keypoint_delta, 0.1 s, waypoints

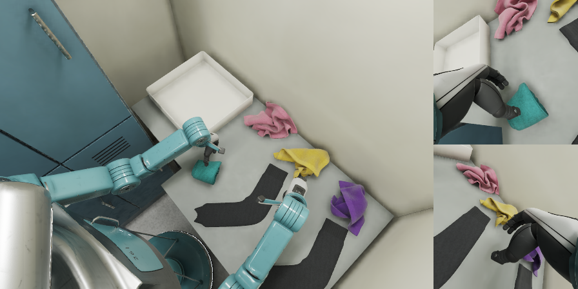R 191 841 201, 0 100 0, 58 0 82, 60, tips 15 9 124, 21 84 125, 4 84 125. L -85 862 361, -12 91 -39, -28 -41 -87, 60, tips 15 -9 125, 21 -84 126, 4 -84 126. Base. Camera 1744, -6 90 43, 100 7 0

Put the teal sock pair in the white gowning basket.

R500501499504499504498499497t500500500i500500500m500501500 L494498488496499483514511543t500517500i500483500m500481500
